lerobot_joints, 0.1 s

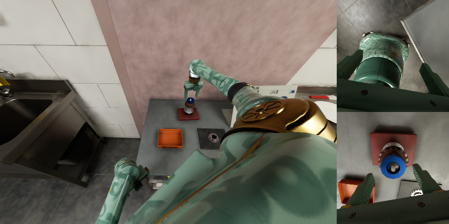R joints 38 60 -25 63 98 -110 -132, 430 -592 197, -1 0 -100, -41 -91 0, 74. L joints 15 -2 -55 91 51 -122 98, 284 -28 44, 0 0 -100, 0 -100 0, 110. Torso joints 439. Base. Camera 94 -55 696, 50 -47 -73, -69 -73 0
{"right_j1.pos": 37.7, "right_j2.pos": 60.2, "right_j3.pos": -24.9, "right_j4.pos": 62.9, "right_j5.pos": 98.4, "right_j6.pos": -110.5, "right_j7.pos": -132.1, "right_grip.pos": 67, "left_j1.pos": 14.5, "left_j2.pos": -1.6, "left_j3.pos": -54.9, "left_j4.pos": 90.8, "left_j5.pos": 50.6, "left_j6.pos": -122.2, "left_j7.pos": 97.9, "left_grip.pos": 100, "t1.pos": 439.0, "forward.pos": 0.0, "left.pos": 0.0, "turn_left.pos": 0.0}

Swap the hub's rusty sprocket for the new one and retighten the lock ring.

{"right_j1.pos": 36.3, "right_j2.pos": 58.3, "right_j3.pos": -24.8, "right_j4.pos": 60.1, "right_j5.pos": 94.7, "right_j6.pos": -105.9, "right_j7.pos": -136.2, "right_grip.pos": 67, "left_j1.pos": 14.5, "left_j2.pos": -1.6, "left_j3.pos": -54.9, "left_j4.pos": 90.7, "left_j5.pos": 50.7, "left_j6.pos": -122.1, "left_j7.pos": 97.9, "left_grip.pos": 100, "t1.pos": 439.0, "forward.pos": 0.0, "left.pos": -0.2, "turn_left.pos": 0.0}
